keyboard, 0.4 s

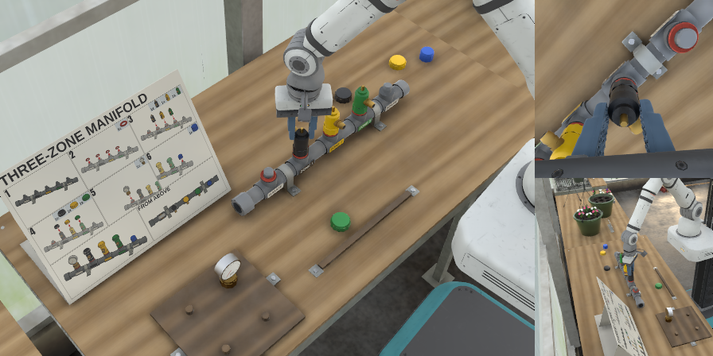R 70 1092 973, 0 100 0, -100 0 -6, 30. Base. Camera 1228, 0 79 61, 100 0 0

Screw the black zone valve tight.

> e48 x11
